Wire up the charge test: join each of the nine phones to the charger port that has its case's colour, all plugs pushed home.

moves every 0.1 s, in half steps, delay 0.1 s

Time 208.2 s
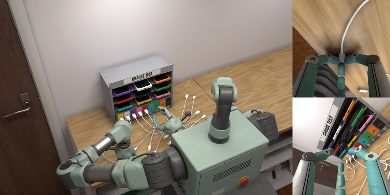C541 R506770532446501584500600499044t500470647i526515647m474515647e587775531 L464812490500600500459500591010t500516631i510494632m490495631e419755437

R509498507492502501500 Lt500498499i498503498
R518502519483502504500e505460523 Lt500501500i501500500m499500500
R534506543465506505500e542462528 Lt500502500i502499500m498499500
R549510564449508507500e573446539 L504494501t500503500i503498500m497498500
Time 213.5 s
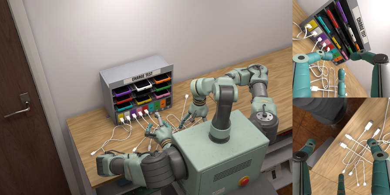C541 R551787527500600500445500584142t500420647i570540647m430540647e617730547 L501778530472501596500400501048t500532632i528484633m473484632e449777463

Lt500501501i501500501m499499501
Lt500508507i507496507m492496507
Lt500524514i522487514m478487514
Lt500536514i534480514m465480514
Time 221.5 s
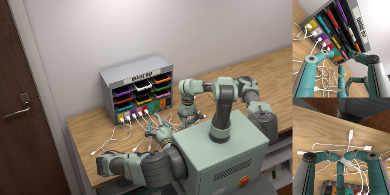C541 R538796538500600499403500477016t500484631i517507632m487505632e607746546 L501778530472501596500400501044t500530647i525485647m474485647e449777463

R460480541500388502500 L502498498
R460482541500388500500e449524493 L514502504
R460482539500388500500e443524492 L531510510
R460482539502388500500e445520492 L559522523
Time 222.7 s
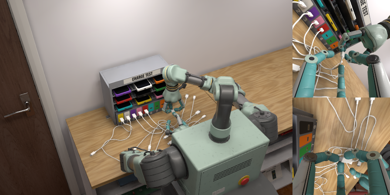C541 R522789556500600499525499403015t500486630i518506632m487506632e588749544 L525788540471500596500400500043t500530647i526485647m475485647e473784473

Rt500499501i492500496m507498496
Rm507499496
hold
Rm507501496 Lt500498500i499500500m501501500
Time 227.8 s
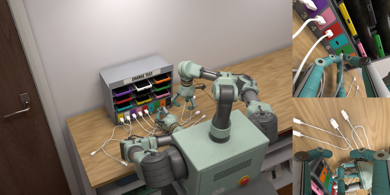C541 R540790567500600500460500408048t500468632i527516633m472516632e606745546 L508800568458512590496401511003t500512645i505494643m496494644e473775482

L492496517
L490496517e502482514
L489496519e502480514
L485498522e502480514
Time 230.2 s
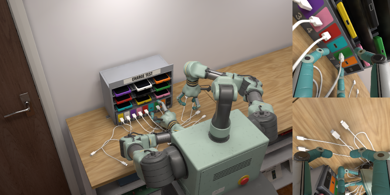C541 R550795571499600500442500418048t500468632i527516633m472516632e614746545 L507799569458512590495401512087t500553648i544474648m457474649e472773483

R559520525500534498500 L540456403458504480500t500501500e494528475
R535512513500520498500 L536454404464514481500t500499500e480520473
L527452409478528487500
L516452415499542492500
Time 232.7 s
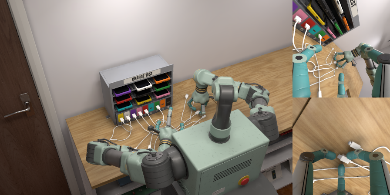C541 R561811577500600500425500434030t500477632i519511633m479512632e621755540 L518778530518501598501400501110t500563646i554469646m445469647e440762468

R500506498t500503500i495497500m504498500
Rt500503500i495497500m504497500
Rt500503500i496497500m504497500
Rt500504500i501500500m499500500
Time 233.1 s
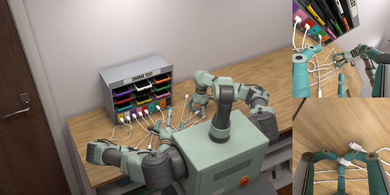C541 R561813577500600500425500434021t500481633i514508633m483510633e621757539 L518778529518501598501400501110t500563646i554469646m445469647e440762468

Rt500504500i501501500m499501500
Rt500502500
Rt500501499i495498498m505498498
Rt500502498i492495496m508495496
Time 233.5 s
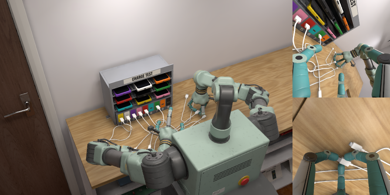C541 R561813577500600500425500434020t500484633i514508633m483510633e621757539 L518778529518501598501400501110t500563646i554469646m445469647e440762468

Rt500504497i490494494m511494494
hold
Rt500504497m509497495
Ri491497495
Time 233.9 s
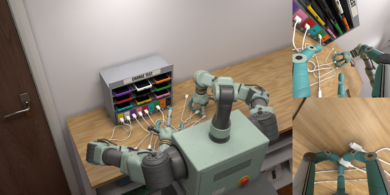C541 R561813577500600500425500434015t500485631i513506632m485508632e621757539 L518778529518501598501400501110t500563646i554469646m445469647e440762468

R501496496i491498495 Lt500496500i496502500m504502500
R501488496 Lt500488500i489506500m511506500
R499474496 Li489506500
R495454495500498502500 Lt500491500i489506500m511506500
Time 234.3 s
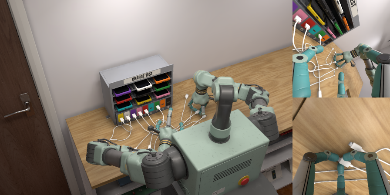C541 R561812576500600500425500434015t500485631i513506632m485508632e621757539 L518778530518501598501400501096t500556646i548472646m451472647e440762468

R489436490500494502500 Lt500496500i489506500m510506500
R471428474500482500500 Lt500497500i489506500m510506500
R452428457500472500500 Lt500495500i490506500m510506500
R428436437500458500500 Lt500489500i490506500m510506500
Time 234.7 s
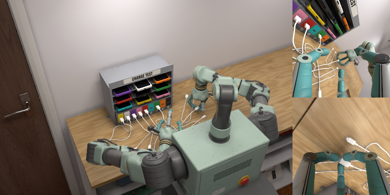C541 R559803575499600500428500431015t500485631i513506632m485508632e622752541 L518778530518501598501400501073t500549646i536479646m463479647e440762468

R410446422500448500500 L500498498t500488500i491505500m510506500
R399452415498442500500e423488517 L506508501t500488500i496502500m504503500e505496511
R396456410498440500500 L514520504t500492500m501501500e514506512
R399458413498442500500 L525536510t500491498i487508496m513507496
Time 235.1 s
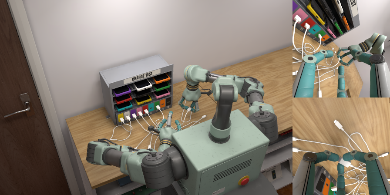C541 R545795563499600499449499414015t500485631i513506632m485508632e614748544 L519779530518501598501400501051t500536646i527484646m472484647e440763468

R408460420500446500500t500503499i490499495 L535550513t500498500i498501500m502501500
R426468435500456500500 L535550511t500493498i491506497m510505497
R446476452500468502500 L529542508t500481494i480511490m520512490
R470486469 L518526505t500499500i500500501m501500500
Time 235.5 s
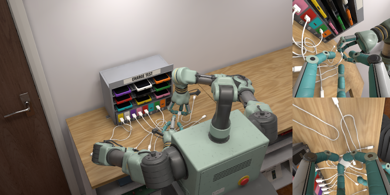C541 R530789551500600499477499403015t500485631i513506632m485508632e599745546 L524787532518501598500400501027t500525644i517490643m483490643e446768470

R486490484500490502500 Lt500505502i509495503m491495503
Lt500511504
Li509495503
Li504498501
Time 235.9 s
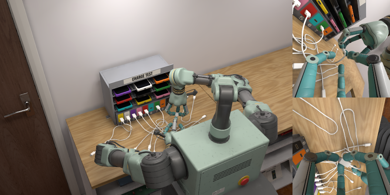C541 R529789549499600499481499402015t500485631i512506632m485508632e598744547 L525789533518501598501400501040t500529646i524486646m476486646e448769470

hold
L502496500498500500500t500497500i497502500m503502500
L504490517488500502500t500496500i496502500
R500498498 L508484531477498505500t500496500i496502500m504502500
L510482544473498506500t500496500i496502500m504502500
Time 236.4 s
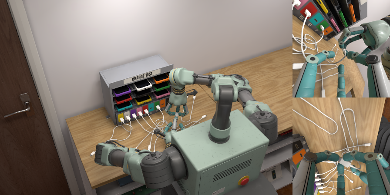C541 R529788549499600499481499402015t500485631i512506632m485508632e598744547 L525788534518504598501400504038t500527646i523487647m477487646e448769471

L511486548475498506500t500496500i496502500
L510492542t500496500i496502500m504502500e513460538
L507496533492500503500t500496500i496503500m504502500e510470528
L505500521t500496500i496503500e507480519
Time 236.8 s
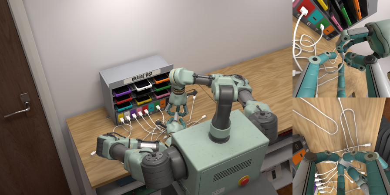C541 R529789549499600499481499402015t500485631i512506632m485508632e598744546 L527787541516517597504401517029t500522646i519489647m481489646e449763476

L502498514t500496500i496503500m504502500
Ri490498494m510498495 Lt500496500i496502500m504502500
Lt500496500i495502500m504502500
Lt500496500i495502500m504502500
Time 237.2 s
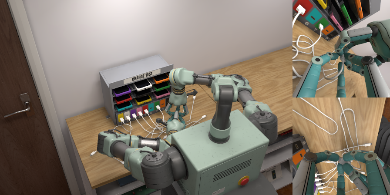C541 R529789549499600499481499402015t500485631i513506632m485508632e598744547 L527787544516518597504402518019t500518646i515492647m485491646e450760479

L500498498t500496500i495503500m504502500
Lt500501500i495503500m504503500
Lt500501500i495504499m504503500
Li499502499m504503500
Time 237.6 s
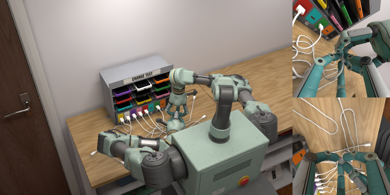C541 R529789549499600499481499402015t500485631i513506632m485508632e598744547 L527787544516518597504402517012t500516647i510493648m489493647e450760479

Lm504503500
Lt500493497i491506495m508505496
Lt500478488i474516480m524514481
Lt500467477i462523461m535521462
Lt500464473i462524456m537523456
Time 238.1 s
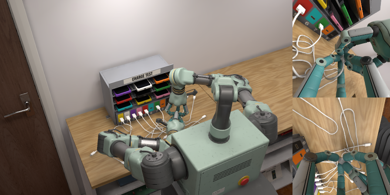C541 R529789549499600499481499402015t500485631i513506632m485508632e598744547 L527788544516518597504402517004t500515646i505495645m494495645e450760479

Rt500501499i489499494
hold
R500496498i492499495m507498496 Lt500466475
R502490502i497499499m503499499
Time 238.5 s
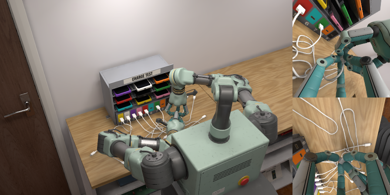C541 R529789549499600499481499402015t500485631i512507632m485508632e598744547 L527788544516518597504402517002t500514645i504495645m495495645e450760479

R505480507t500499500i501500500m499500500 L500498498500498500500
R522468517t500498500i502501500m498501500 L499502504500494500500
R542460528500498498500t500496500i503501499m498501499 L496508512502484500500
R564466535500486498500t500495500i504502500m498502499 L490516527504470501500
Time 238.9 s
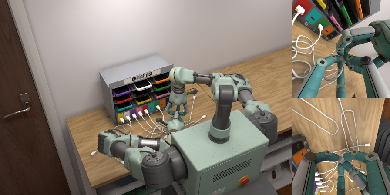C541 R529787550499600499481499402018t500485631i514507632m482509633e598743547 L527787544516518597504402518002t500514645i504495645m495496645e451761479

R576480537500468500500t500487502i511507500m492506499e559502496 L486524542506456499500
R572498535500444500500t500487501i512508500m491506500e554528490 L484530556506444499500
R562512529502424500500i510506500e541548484 L481534564506436499500
R551522524502408498500t500495500e531552482 L478536566506436499500
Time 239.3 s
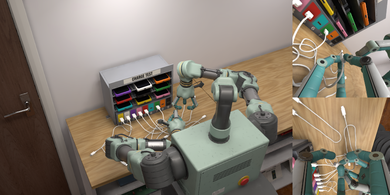C541 R540783556499600499495499400037t500473632i522512632m476514632e607741547 L525791550496515599501401515002t500514645i504495645m495496645e460770479

R544526520502400498500e527544484 L476536567506442499500
R538528518502398498500e524534485 L473534565506456499500
R534526517502404498500e524526487 L471528562504472499500
R527520512502422500500i500501500 L475520551
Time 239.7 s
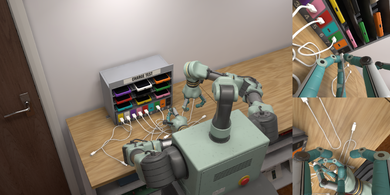C541 R547787560500600499544499410048t500468632i527515632m473516632e612748544 L521797561466512593496401512002t500514645i504495645m495496645e477779479

R519512509500442500500 L480514538500494500500
R512506504500466500500 L487506520
L495502509
hold
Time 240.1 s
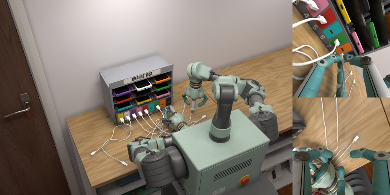C541 R551790562500600500574500432048t500468632i527516632m473516632e615751543 L517800569460512591495401511002t500514645i504495645m495496645e481778482

hold
L498496498
hold
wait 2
L493498507497498504500
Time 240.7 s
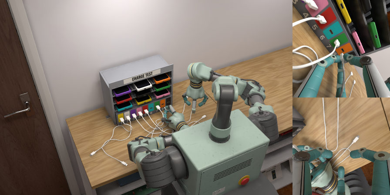C541 R552790562500600500575500434048t500468632i527516632m473516632e616751543 L517800569460512591495401511002t500514645i504495645m495496645e481778482

L488498514495498505500
L487498522495498505500
L487498522
L489498519
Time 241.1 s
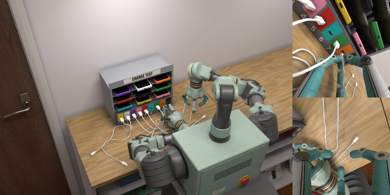C541 R552790562500600500575500434048t500468632i527516632m473516632e616751543 L515800572458513590497401513002t500514645i504495645m495496645e481776483

L490496515
L490496515
L487496518
L485496520
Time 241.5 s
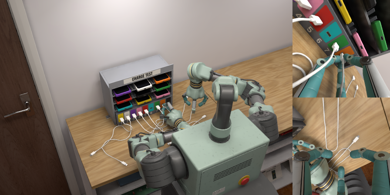C541 R552790562500600500575500434048t500468632i527516632m473516632e615751543 L514800575458513590498401513002t500514645i504495645m495496645e482775484

L482496526m536522458
L480496529
L477498533
L480496527
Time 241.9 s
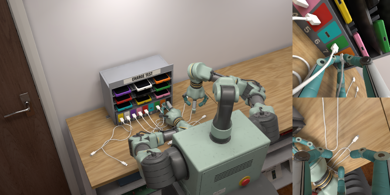C541 R552790562500600500575500434048t500468632i527516632m473516632e615751543 L513801577459513590498401513002t500513644i504495645m495495644e482773485

Lt500468476
L483496520504498503500
L486498512506498503500
L491498505
